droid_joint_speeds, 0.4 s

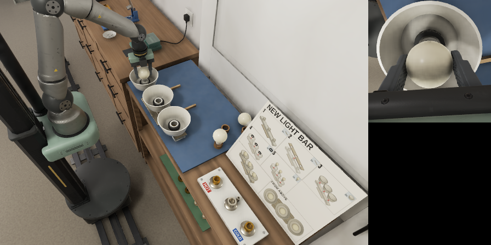R joints -20 12 -11 121 3 47 104, 439 67 109, 0 0 -100, 99 -13 0, 58. Torso joints 475. Base. Camera 147 -887 953, 30 55 -78, 88 -47 1

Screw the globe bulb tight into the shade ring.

[-0.09, 0.01, -0.10, 0.00, 0.03, 0.00, 0.78, 0.37, 0.000, 0.000, 0.000, 0.000]
